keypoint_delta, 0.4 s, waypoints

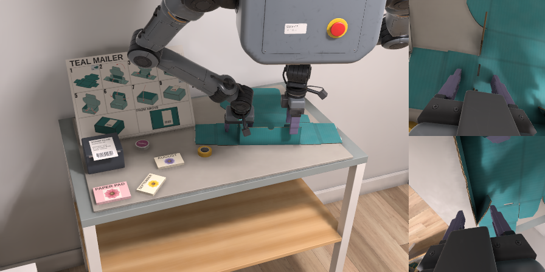R 304 928 1492, 0 100 3, -2 -3 100, 60. L 124 987 1569, 0 86 51, 100 0 1, 70. Base. Camera 1016, 0 55 84, 100 0 0

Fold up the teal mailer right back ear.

R539473564521496540519501451 L499509500500501501500500501 B500500500
